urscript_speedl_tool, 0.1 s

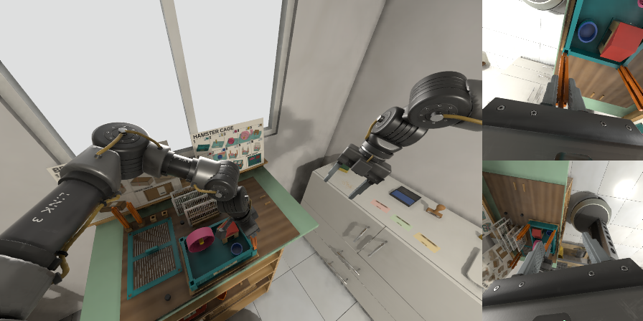R 301 376 342, -31 95 -2, 71 22 -67, 70. L 38 577 306, 30 95 6, -46 9 88, 18. Base. Camera 1624, 0 63 78, 100 0 0

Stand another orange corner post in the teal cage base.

speedl(in_tool([0.000, 0.000, 0.000, 0.00, 0.00, 0.00]), a=5) # right
rq_move(93) # right
speedl(in_tool([0.010, 0.003, 0.014, 0.00, 0.00, 0.00]), a=5) # left
rq_move(255) # left
set_base([0.000, 0.000, 0.00])
